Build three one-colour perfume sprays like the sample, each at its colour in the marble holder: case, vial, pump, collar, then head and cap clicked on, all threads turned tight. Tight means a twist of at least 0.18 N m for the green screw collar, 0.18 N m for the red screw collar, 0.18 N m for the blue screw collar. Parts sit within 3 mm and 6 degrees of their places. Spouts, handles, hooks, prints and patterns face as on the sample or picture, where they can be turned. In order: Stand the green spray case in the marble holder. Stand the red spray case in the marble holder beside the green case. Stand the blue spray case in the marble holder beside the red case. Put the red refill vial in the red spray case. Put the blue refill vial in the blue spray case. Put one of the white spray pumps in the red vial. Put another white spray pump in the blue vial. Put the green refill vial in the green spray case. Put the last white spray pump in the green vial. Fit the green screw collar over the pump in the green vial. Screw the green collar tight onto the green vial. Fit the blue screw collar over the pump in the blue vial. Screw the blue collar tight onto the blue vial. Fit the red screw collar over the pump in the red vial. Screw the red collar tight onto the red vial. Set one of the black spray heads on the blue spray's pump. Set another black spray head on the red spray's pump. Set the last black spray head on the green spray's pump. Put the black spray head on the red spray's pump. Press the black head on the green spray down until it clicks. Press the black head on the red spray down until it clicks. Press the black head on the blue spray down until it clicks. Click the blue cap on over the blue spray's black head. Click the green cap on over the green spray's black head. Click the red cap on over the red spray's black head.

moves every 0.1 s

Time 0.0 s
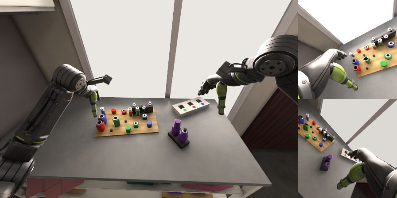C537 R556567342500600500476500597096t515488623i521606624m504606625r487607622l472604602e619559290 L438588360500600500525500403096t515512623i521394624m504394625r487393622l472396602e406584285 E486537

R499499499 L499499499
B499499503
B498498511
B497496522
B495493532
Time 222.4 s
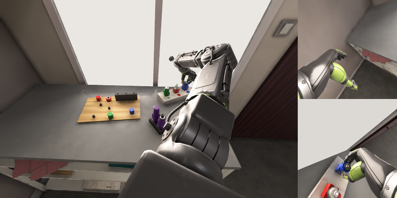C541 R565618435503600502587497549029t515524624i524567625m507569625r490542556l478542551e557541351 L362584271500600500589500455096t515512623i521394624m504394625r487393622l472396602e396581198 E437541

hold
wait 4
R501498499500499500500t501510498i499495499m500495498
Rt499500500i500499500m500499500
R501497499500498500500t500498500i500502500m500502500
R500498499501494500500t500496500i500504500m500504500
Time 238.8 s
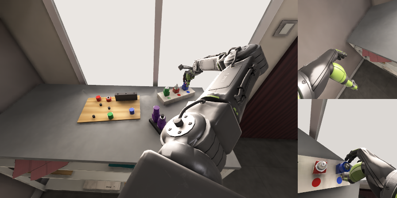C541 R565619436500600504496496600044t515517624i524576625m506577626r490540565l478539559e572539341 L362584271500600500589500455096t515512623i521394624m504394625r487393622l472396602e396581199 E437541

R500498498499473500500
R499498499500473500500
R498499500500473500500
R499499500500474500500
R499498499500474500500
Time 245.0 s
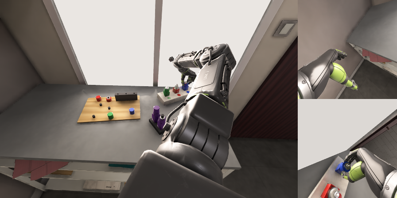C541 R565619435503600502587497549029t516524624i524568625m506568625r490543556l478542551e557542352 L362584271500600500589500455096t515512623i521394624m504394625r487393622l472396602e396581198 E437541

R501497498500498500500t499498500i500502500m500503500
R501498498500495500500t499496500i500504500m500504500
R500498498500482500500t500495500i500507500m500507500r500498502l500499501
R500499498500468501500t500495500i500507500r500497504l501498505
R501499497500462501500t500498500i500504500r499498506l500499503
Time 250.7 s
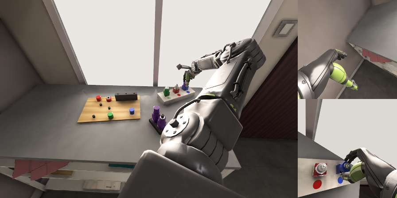C541 R565619436500600503504497600043t515518624i524575625m506576626r491540558l478541552e570537342 L362584271500600500589500455096t515512623i521394624m504394625r487393622l472396602e396581199 E437541

R499499499500474500500l501499505
R498499499500473500500r499501504
R499498500500473500500r499500504l500499504
R499498500500473500500r500501503
R499499499500472500500r500500502l500500502
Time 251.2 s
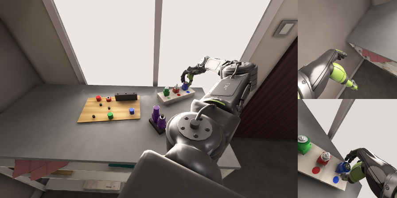C541 R565619436498600502461497592044t515517624i524576625m506577626r490540564l478539558e573553341 L362584271500600500589500455096t515512623i521394624m504394625r487393622l472396602e396581199 E437541

R499498499501474500500t500501500r500500502
R499496499501484500500
hold
hold
hold
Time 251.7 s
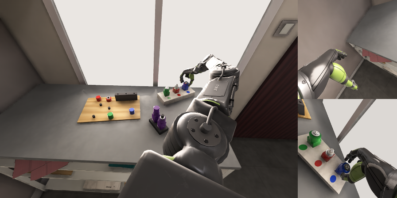C541 R564619436497600502435496576044t515517624i524576625m506577626r490540566l478539559e566558347 L362584271500600500589500455096t515512623i521394624m504394625r487393622l472396602e396581198 E437541

hold
hold
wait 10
Rt500505500i499495500m501494500
R500498497500502500500
Rt500505500i500495500m500494500
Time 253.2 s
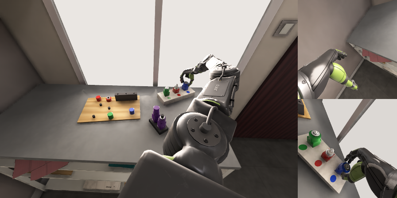C541 R564619436497600502436497576040t515519624i524574625m506574626r490540566l478539559e567558346 L362584271500600500589500455096t515512623i521394624m504394625r487393622l472396602e396581199 E437541

R500498497501502500500t500499500i500495500m500494500
R500499497501503500500i500495500m500494500
R501499497500503500500i500495500m500494500
R501499497500503500500t500499500i500495500m500500499
R501499497500505500500t500506499i500498499m500497498
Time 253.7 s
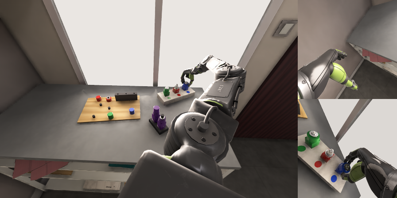C541 R565619435498600503440496580033t515518625i524567626m506567626r490540566l478539559e570557344 L362584271500600500589500455096t515512623i521394624m504394625r487393622l472396602e396581199 E437541

R501499497500510500500t501516497i499494498m500493497r500500498l501500498
R500499498500516500500t502525494i498490497m499488496r500500497
R500499498500521500500t503526493i498488496m499486495l501500497
R500498498500525500500i498487496r500500497
R500498498500527500500m500486495r500500497l501500498
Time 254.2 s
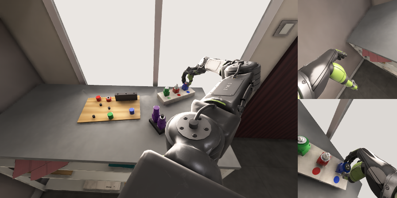C541 R565619435499600503469497595029t514522624i524566625m506567625r490540563l479539557e575549339 L362584271500600500589500455096t515512623i521394624m504394625r487393622l472396602e396581199 E437541

R500498498500526500500l500500498
R499498498500525500500r500500497l500500498
R499498499500525500500e482477511
R499499499500525500500r500501497l500501498
R499499498500527500500
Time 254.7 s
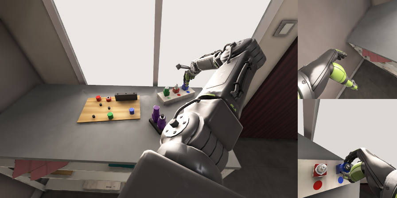C541 R565619436501600503516496599029t514522624i524566625m507567625r490540559l479540554e567534343 L362584271500600500589500455096t515512623i521394624m504394625r487393622l472396602e396581198 E437541

R500499498500530500500
R501499498500532500500t504525493m499486495r500501498l500501498
R501498498501528500500
R501498498501516500500
Rt508525493m499485494r500501499
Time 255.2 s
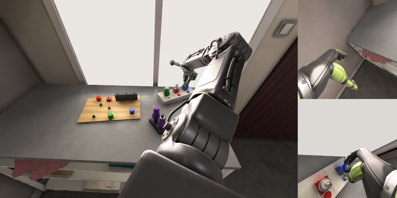C541 R565619436502600504559496580028t511522624i524565625m506567626r490541557l478541551e561533347 L362584271500600500589500455096t515512623i521394624m504394625r487393622l472396602e396581198 E437541

hold
hold
hold
Rt510525493r499501499
hold
hold
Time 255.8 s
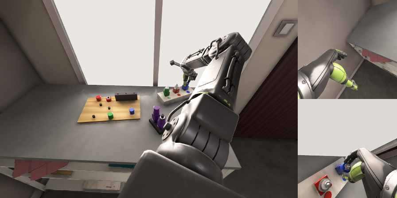C541 R565619436502600504559496580029t512522624i524565625m506567625r490543556l478541551e560533348 L362584271500600500589500455096t515512623i521394624m504394625r487393622l472396602e396581198 E437541

R501498498500514501500
R501498498500525500500
R500498498500518500500
R500498498500507500500t511525493
hold
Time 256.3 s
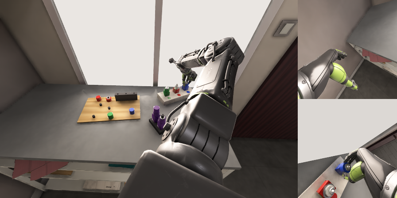C541 R565619435503600503577496564028t511522624i524565625m506567625r490543556l478541551e559537349 L362584271500600500589500455096t515512623i521394624m504394625r487393622l472396602e396581198 E437541

hold
Rt513525493m499484494
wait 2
R501498498500507500500
R501498498500511500500t513526492m499484493
R501498498500508500500
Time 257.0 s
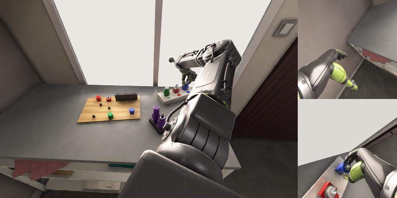C541 R565619435503600502581496558028t512522624i524565625m506567626r490543556l478541551e558538350 L362584271500600500589500455096t515512623i521394624m504394625r487393622l472396602e396581198 E437541

R501498498500504500500
Rt514526492
hold
hold
Rt515526492
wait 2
Rt508513498i498494499m499491497
R501498498500501500500t499500500i500499500m500499500
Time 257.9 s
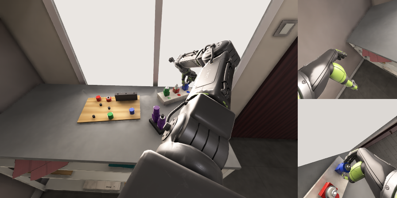C541 R565619435503600502582496556029t513522624i524565625m506567626r490543556l478541551e558539351 L362584271500600500589500455096t515512623i521394624m504394625r487393622l472396602e396581198 E437541

R500498498500500500500t500498500i500502500m500502500
R500498498500496500500t500496500i500504500m500504500
R500499498499477500500t502491500i500512500m500512500r500499502l500499502
R500497498499460500500t503492500i499513500m500511499r501497503l501497503
R501487497499471500500t502497500m500507499r500498506l501498505
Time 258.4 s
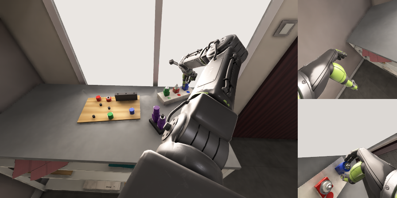C541 R565619435503600502560496580048t513514624i525576625m506577626r490542557l478540553e560533348 L362584271500600500589500455096t515512623i521394624m504394625r487393622l472396602e396581198 E437541

R498478497500489500500i499503500r500499504l501499503
R485472496500495500500t501502500m500499500r500500503l500500502
R471470494500493500500r500500502l500500502
R456481491500489501500i500499500r500500502
R445495489499487501500r500500502
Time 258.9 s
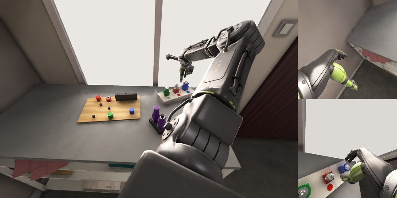C541 R553607433503600503543497590049t515515624i524579625m506578625r490540563l478539557e562525343 L362584271500600500589500455096t515512623i521394624m504394625r487393622l472396602e396581199 E437541

R441504489499486500500r500500502l501500502
R440505489500485500500r500500502
R440504488500486501500r500500502
R439504488500486501500l500500501
R440504488499485501500r500500501
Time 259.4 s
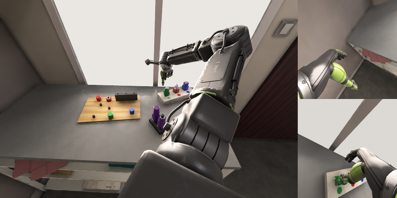C541 R523609428502600502520497598048t515515624i524578625m506578625r490540565l479539559e559529347 L362584271500600500589500455096t515512623i521394624m504394625r487393622l472396602e396581199 E437541

R440504488499485501500
R441504489500486501500
R441504489500486501500
R440503488500485500500
R440502489500485500500
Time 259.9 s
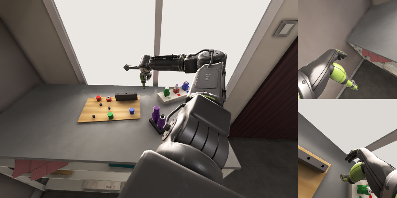C541 R486612421501600501490499599048t515515624i524578625m506578625r490540566l479539559e553550355 L362584271500600500589500455096t515512623i521394624m504394625r487393622l472396602e396581199 E437541

R440503489500486501500
R440503489501486501500
R439503488501485501500
R440503488500485501500
R440504488500486501500
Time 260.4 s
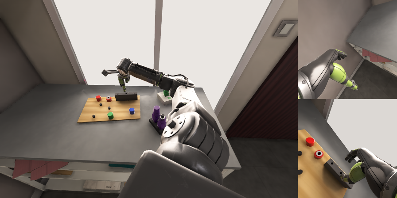C541 R453615415500600500463500593048t515515624i524578625m506578625r490540566l479539559e531577358 L362584271500600500589500455096t515512623i521394624m504394625r487393622l472396602e397581199 E437541

R442505489500487500500
R449511490500488500500
R460518492501490501500
R478520495501494501500
R492517497
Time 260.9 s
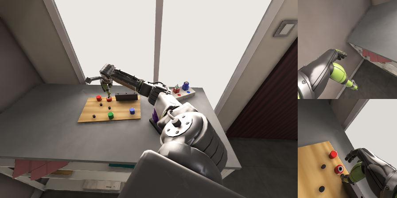C541 R430622411500600500445500584048t515515624i524578625m506578625r490540566l479539559e511584355 L362584271500600500589500455096t515512623i521394624m504394625r487393622l472396602e397581199 E437541

R499510498
hold
hold
hold
R501498499
hold
